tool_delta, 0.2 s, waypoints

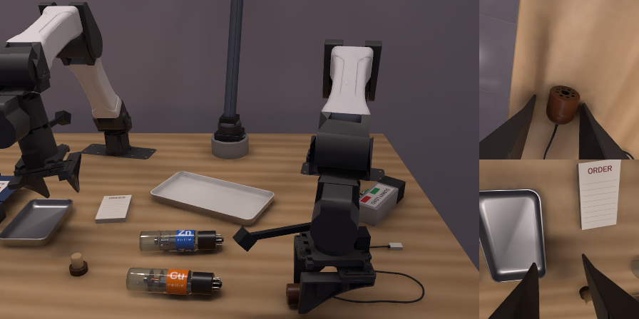R -344 412 768, 12 99 -1, 98 -12 15, 54. L 88 481 549, 0 100 -1, -1 1 100, 54. Camera 1299, 0 42 91, 100 1 0

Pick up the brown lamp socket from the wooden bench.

R500500500500500500501 L500500501500500500501
